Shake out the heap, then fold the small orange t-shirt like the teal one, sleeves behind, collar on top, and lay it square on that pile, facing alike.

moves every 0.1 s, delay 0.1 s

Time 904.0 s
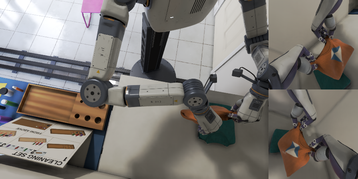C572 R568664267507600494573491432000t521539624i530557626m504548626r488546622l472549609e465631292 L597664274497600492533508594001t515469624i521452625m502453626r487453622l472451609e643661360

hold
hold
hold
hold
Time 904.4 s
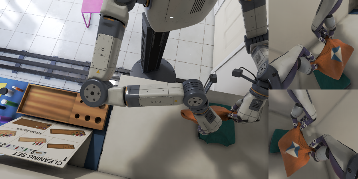C572 R568664267507600494573491432000t521539624i530557626m504548626r488546622l472549609e465631292 L597664274497600492533508594001t515469624i521452625m502453626r487453622l472451609e643661360

R505500502500502500500 L505500500500502500500
R510500504500504500500 L511500500500504500500
R518501507500507500500 L519501499500507500500
R522501508500509500500 L524502499500509500500
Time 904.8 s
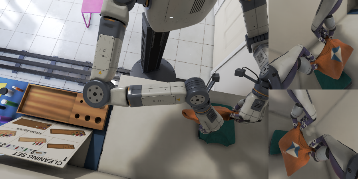C572 R572665269506600494569491428000t521539624i530557626m504548626r488546622l472549609e469633291 L601664274497600492538508592001t515469624i521452625m502453626r487453622l472451609e646660362

R526502510500510501500 L527502500499510500500
R527502511500511501500 L528503500500510500500
R528503512500511500500 L528504501500511500500
R527504512500510500500 L528504501500511501500
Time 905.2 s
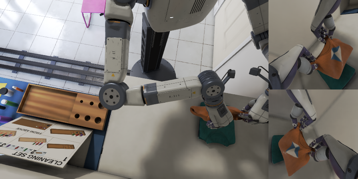C572 R582666273505600493558492419000t520539624i531557626m504548626r488546622l472549609e483636290 L612666274496600493551508586001t516468624i521452625m502453626r487453622l472451609e652657365

R526506512499510500500e536505502 L527506502500510500500
R526507512499509500500e535504503 L526507502500509500500
R525507511500509500500e533504505 L524508502500508500500
R522508511500508500500 L522508502500507500500
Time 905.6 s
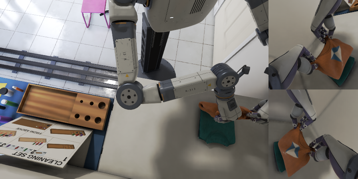C572 R592668277504600492547491412000t520539624i531557626m504548626r488546622l472549609e497638292 L622668275495600493561509579001t516468624i521452625m502453626r487453622l472451609e657654368

R518507509500506500500 L517507503500506500500
R513506507500504500500 L513506503500505500500
R507503504 L507503501
hold
